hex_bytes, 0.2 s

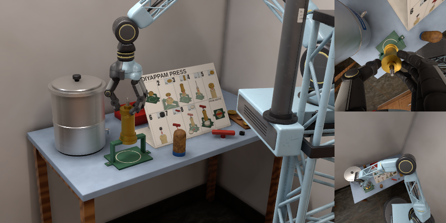R -132 552 1368, 1 100 0, 99 -1 -14, 51, tips 0 -35 176, 30 25 176, 0 39 179, -30 26 176. Camera 768, 1 38 92, 100 -3 0

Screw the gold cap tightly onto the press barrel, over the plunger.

8007FD835800800800C39800800800800800800800800800800800800
